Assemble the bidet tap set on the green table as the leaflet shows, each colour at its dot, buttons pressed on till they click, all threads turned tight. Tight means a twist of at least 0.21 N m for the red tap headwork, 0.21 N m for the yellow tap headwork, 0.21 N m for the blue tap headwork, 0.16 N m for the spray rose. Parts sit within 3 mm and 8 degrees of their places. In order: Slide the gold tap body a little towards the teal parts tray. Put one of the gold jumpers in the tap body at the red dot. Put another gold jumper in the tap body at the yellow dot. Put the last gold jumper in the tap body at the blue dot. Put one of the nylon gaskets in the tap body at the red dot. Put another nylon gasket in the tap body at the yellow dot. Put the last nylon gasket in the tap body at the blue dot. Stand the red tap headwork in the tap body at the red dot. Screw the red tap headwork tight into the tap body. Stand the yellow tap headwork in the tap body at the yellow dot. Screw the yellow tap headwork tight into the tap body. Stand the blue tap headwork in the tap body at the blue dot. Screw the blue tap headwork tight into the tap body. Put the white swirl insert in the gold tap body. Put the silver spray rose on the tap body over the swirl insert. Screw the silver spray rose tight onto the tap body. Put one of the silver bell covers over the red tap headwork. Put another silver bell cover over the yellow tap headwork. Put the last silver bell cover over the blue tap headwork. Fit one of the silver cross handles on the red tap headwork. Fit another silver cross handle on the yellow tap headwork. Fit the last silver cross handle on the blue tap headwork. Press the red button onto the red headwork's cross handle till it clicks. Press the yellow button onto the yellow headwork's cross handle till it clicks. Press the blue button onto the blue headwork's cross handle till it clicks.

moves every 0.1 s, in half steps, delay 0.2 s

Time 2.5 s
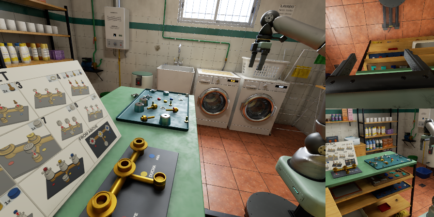C523 R623520460500600500485500401110e687502412

hold
B503500501
B512500504
B524500508
B536500513
B546499516
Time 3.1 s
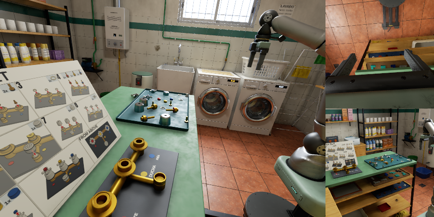C523 R617520460500600500486500401110e682502412

B554498519
B559498520
B562497522
B563496522
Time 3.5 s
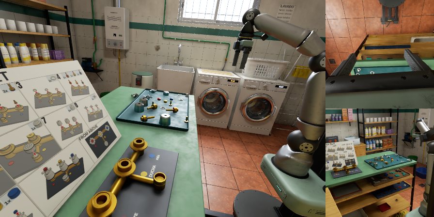C523 R591520459500600500492500400110e659502414

B562495522
B558494521
B552493519
B544493516
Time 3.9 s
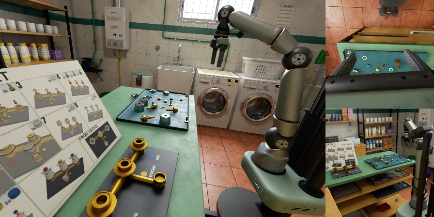C523 R561520457500600500498500400110e631502417

B535495512
B524497508
B510498504
hold
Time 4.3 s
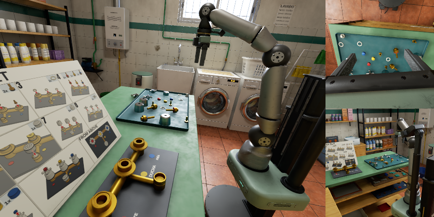C523 R544520456500600500502500400110e617502418

hold
hold
hold
hold
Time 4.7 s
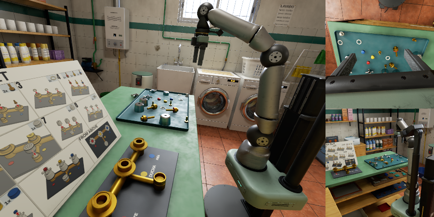C523 R543520456500600500502500400110e615502419

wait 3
Re506490499
hold
R500502500e507484496
Re509480496
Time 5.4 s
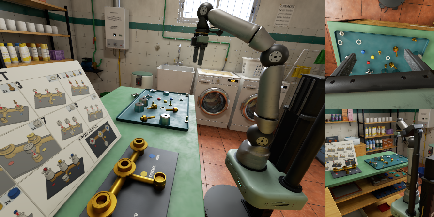C523 R543520455500600500503500400110e615501419

Re511476496
Re511476496
Re511474496
Re511472496
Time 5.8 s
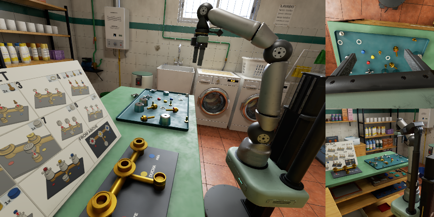C523 R542520455500600500502500400110e617495418

Re511470496
Re511468496
Re511464496
Re511462496
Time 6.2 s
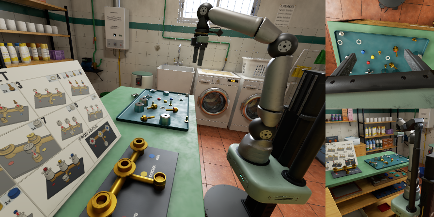C523 R542520455500600500503500400110e620489417

Re510462498
Re510462498
Re509460496
Re507458496
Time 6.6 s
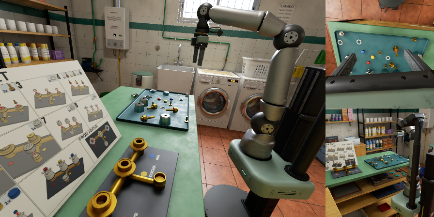C523 R543520456500600500502500400110e621482417

Re508458498
Re506458499
Re504458499
Re504458499
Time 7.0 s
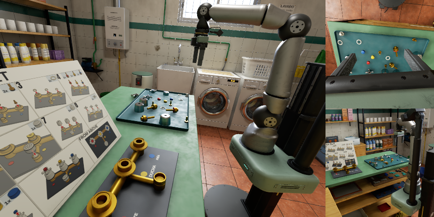C523 R542520456500600500502500400110e623473416

Re502458500
Re502458500
Re500458500
Re500458500
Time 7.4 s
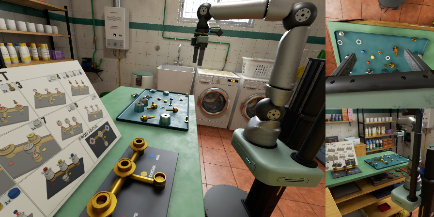C523 R542520455500600500502500400110e624462416

Re498458500
Re498458500
Re496458501
Re496458501
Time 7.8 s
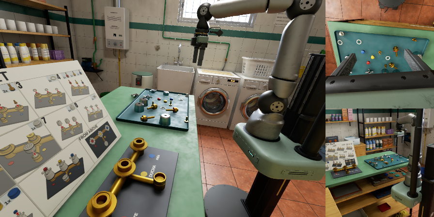C523 R542520455500600500502500400110e624455416

Re494458501
Re494458501
Re492460502
Re493460504
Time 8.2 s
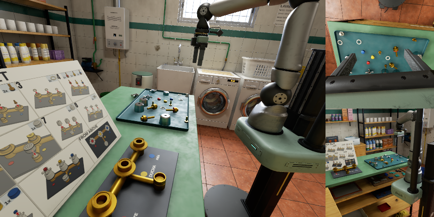C523 R542520456500600500502500400110e622443416

Re491460504
Re490462502
Re490468502
Re492474502
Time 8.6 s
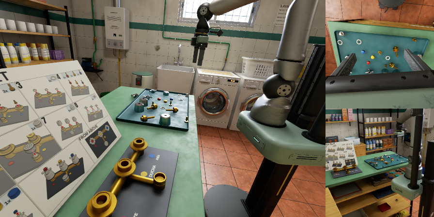C523 R542520455500600500503500400110e620436417

R500498500e494478501
Re494478501
Re494480501
R500498500
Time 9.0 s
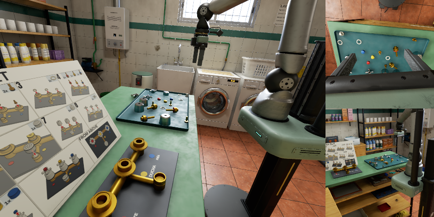C523 R542520455500600500502500400110e618430417

Re496488503
hold
hold
Re498496500
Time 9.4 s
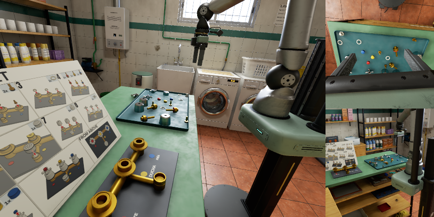C523 R543520455500600500503500400110e617427418

hold
hold
hold
hold
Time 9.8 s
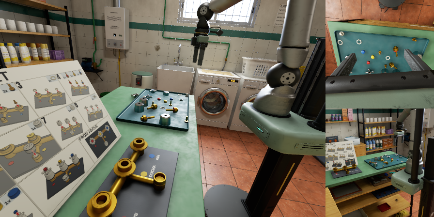C523 R543520456500600500502500400110e617426418

R492508471500506500460
R481518436500512500460
R472526408500512500460
R466532390500512500476
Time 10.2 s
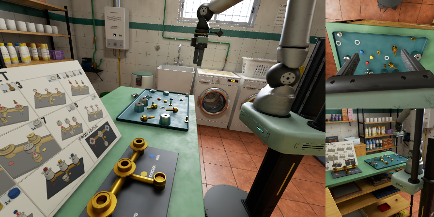C523 R541522449500600500498500400070e617426417

R464536381500514500500
R463536377500514500500
R464536379498514500500
R464536379498514500500
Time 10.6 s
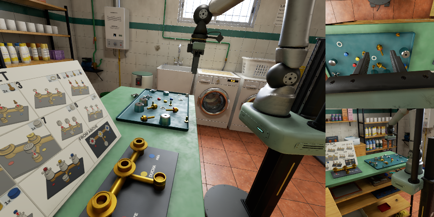C523 R533530423500600501488501401046e611426415

R464536379500516500500
R463536377500516502500
R464536379498516502500
R464536379498516500500
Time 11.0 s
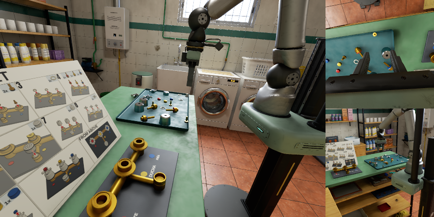C523 R526537400501600501478501403046e602428411

R464536379498516500500
R464536379498516502500
R464536379500516500500
R462538379500516500500
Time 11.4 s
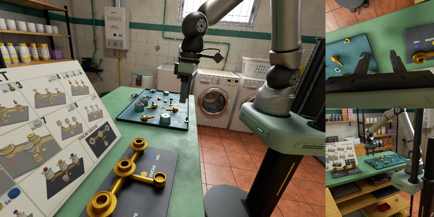C523 R517546369500600500464500407046e585436400

R462538379498516502500
R464536381498514502500
R464536381500514500500
R463536383500514500500
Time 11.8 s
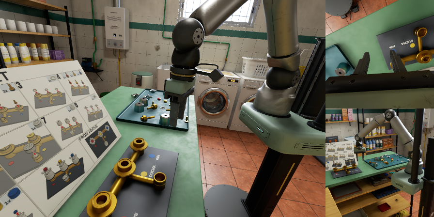C523 R511553345500600500454500411046e576444389

R468534398498514502500
R476532419498512502500
R484530448498512502500
R488526472498512500500
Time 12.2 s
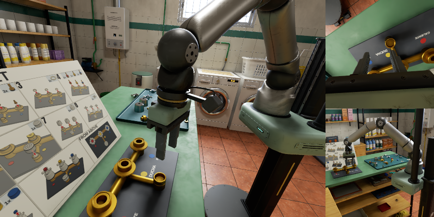C523 R503562319500600501444501417046e566462370

R494514489498508500500
hold
hold
hold
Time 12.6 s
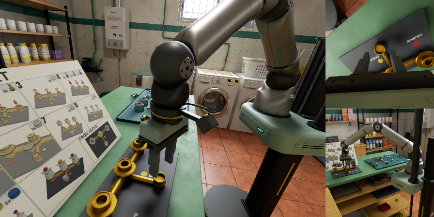C523 R502566315500600500439500420046e564466367

R496510503
R497522505
R497538505
R498548502
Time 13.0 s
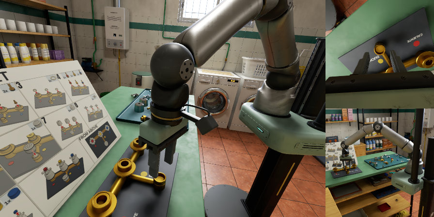C523 R501567316500600500439500420046e564466367

R500546500
R500532500
R500518500
R500510500
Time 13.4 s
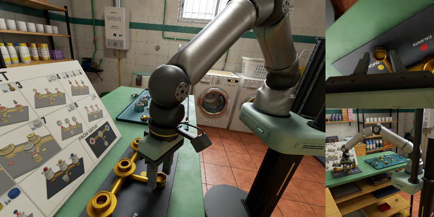C523 R501577316500600500439500420046e561471365

hold
hold
R500498500502500500460
R500500500502500500460
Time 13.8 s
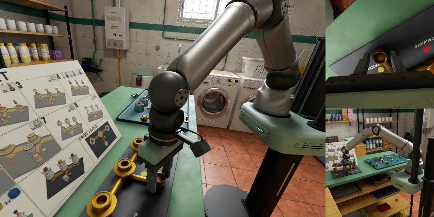C523 R501578316500600500439500420046e561472365

R500500500500500500466
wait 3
R505500507
R511500514
R522500526
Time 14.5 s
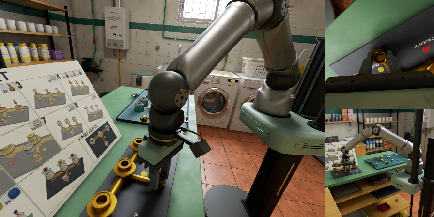C523 R501578316500600500440500420031e561472365

R530500539
R539500551
R543500561
R538500560
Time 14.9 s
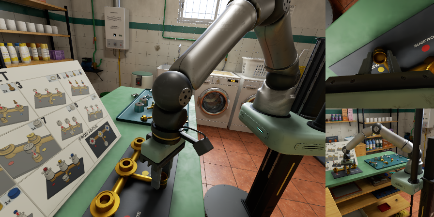C523 R503578318499600499440499420031e562469366

R536500558
R528500551
R523500544
R516502538
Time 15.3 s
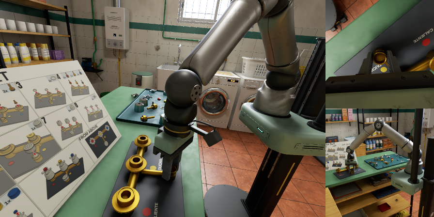C523 R509578325499600498441498420030e565462370

R509502527
R502502518
R496502509
R495502507
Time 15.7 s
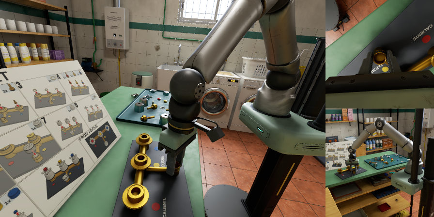C523 R511578328499600499440499420031e566461371

hold
hold
R500500500500500500500
hold
hold
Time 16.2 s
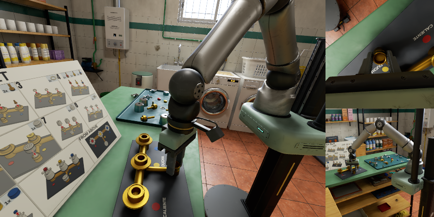C523 R511578328500600499440499420030e566461371

hold
R498500500500500500515
hold
hold
hold
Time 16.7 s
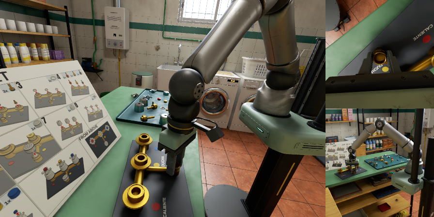C523 R511578328500600499440499420045e566461371

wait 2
R499470504502502500500
R501444516502502500478
R513448557
R523468597
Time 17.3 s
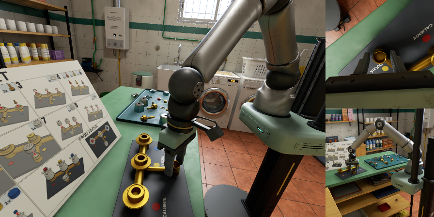C523 R511576328500600500440500420045e567460371

R528484619
R532494622
R533496624
R533496624
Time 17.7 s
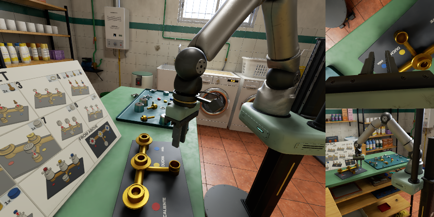C523 R515567347500600500439500420023e572449383

R532496622
R532496622
R533496624
R530498620
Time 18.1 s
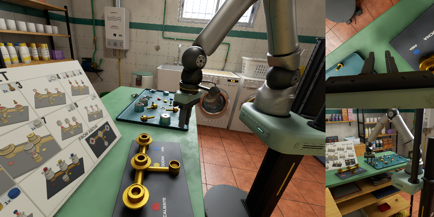C523 R523567377500600500440500420023e580439399

R526502603
R522506581
R515512556
R507516533
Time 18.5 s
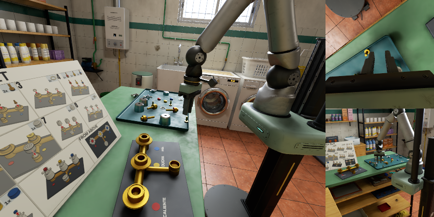C523 R529567402500600500440500420023e584436409

R503514514
hold
hold
hold
